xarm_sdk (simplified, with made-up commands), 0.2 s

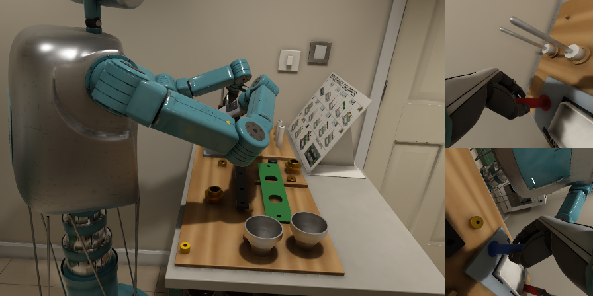R 470 -12 97, 23 42 -88, -88 48 0, 18, tips 15 30 124, 21 62 126, 4 63 125. L 596 211 101, -32 31 -89, -68 -74 -1, 17, tips 16 -28 124, 22 -59 126, 4 -62 125. Base. Camera -124 -943 532, 49 77 -41, 86 -51 7
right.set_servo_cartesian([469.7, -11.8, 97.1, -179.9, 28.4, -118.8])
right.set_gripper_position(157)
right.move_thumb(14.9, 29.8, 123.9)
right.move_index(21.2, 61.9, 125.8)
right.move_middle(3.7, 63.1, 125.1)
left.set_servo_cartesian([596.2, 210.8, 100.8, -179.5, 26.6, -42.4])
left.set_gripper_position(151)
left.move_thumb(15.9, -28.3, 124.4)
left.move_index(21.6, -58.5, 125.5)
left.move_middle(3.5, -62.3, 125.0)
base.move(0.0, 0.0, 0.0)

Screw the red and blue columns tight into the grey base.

right.set_servo_cartesian([469.5, -10.9, 96.1, -179.4, 28.5, -145.0])
right.set_gripper_position(29)
right.move_thumb(16.2, 42.9, 120.1)
right.move_index(20.5, 49.9, 121.8)
right.move_middle(4.1, 57.4, 123.1)
left.set_servo_cartesian([594.7, 209.3, 100.8, -179.5, 26.6, -60.9])
left.set_gripper_position(18)
left.move_thumb(15.9, -40.4, 121.4)
left.move_index(21.0, -51.2, 123.2)
left.move_middle(3.8, -58.8, 123.6)
base.move(0.2, 0.2, 0.0)
